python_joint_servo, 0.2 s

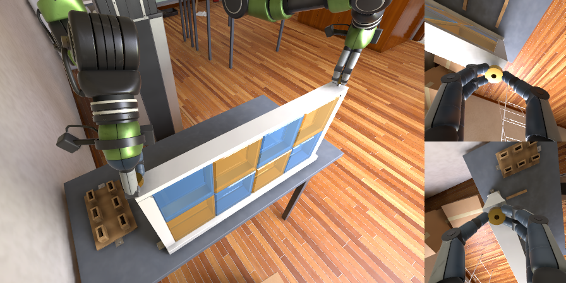R joints -4 17 96 -19 -79 -164, 606 -231 362, -8 -12 -99, -96 29 4, 19, tips 0 -18 144, 12 18 146, -12 18 146. L joints 12 27 82 -38 -107 -94, 601 392 360, 6 -5 -100, -33 94 -7, 19, tips 0 18 144, 12 -19 146, -12 -17 145. Torso joints 835. Base. Camera 875 -213 706, -58 34 -74, 53 85 -3
right.servo_j([-0.074, 0.290, 1.683, -0.326, -1.386, -2.866])
right.gripper.move(0.019)
right.move_thumb(0.000, -0.018, 0.144)
right.move_index(0.012, 0.018, 0.146)
right.move_middle(-0.012, 0.018, 0.146)
left.servo_j([0.216, 0.463, 1.427, -0.661, -1.864, -1.633])
left.gripper.move(0.019)
left.move_thumb(0.000, 0.018, 0.144)
left.move_index(0.012, -0.019, 0.146)
left.move_middle(-0.012, -0.017, 0.145)
torso.move(0.835)
base.move(0.000, 0.000, 0.000)

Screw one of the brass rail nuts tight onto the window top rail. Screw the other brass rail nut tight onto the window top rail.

right.servo_j([-0.073, 0.285, 1.676, -0.327, -1.375, -2.863])
right.gripper.move(0.005)
right.move_thumb(0.000, 0.002, 0.136)
right.move_index(0.012, -0.002, 0.138)
right.move_middle(-0.012, 0.000, 0.139)
left.servo_j([0.216, 0.461, 1.419, -0.659, -1.857, -1.628])
left.gripper.move(0.004)
left.move_thumb(0.000, 0.000, 0.137)
left.move_index(0.012, 0.001, 0.137)
left.move_middle(-0.012, -0.002, 0.140)
